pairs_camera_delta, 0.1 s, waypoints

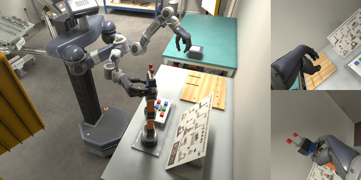R 60 -16 797, 99 7 -11, -13 67 -73, 32, tips 15 29 123, 24 78 126, 6 74 126, -10 43 56, -22 42 51. L 292 -252 1107, 9 81 58, -82 -27 50, 23, tips 15 -28 125, 24 -66 126, 7 -66 126, -10 -40 66, -21 -39 59. Base. Camera 972, -3 -74 -67

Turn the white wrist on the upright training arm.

R: position x=+0 y=+1 z=+0 rotation rx=+0.5 ry=+10.6 rz=+9.6 grip=-15 thumb thumb_x=+4 thumb_y=+30 thumb_z=-11 index index_x=-3 index_y=-22 index_z=-5 middle middle_x=-1 middle_y=-21 middle_z=-9 ring ring_x=+0 ring_y=+0 ring_z=+0 little little_x=+0 little_y=+0 little_z=+0 | L: position x=+0 y=+0 z=-1 rotation rx=+0.0 ry=+0.3 rz=-0.4 grip=+1 thumb thumb_x=+0 thumb_y=+0 thumb_z=+0 index index_x=+0 index_y=+0 index_z=+0 middle middle_x=+0 middle_y=+0 middle_z=+0 ring ring_x=+0 ring_y=+0 ring_z=+0 little little_x=+1 little_y=+0 little_z=+0 | base forward=+0 left=+0 turn_left=+0.1
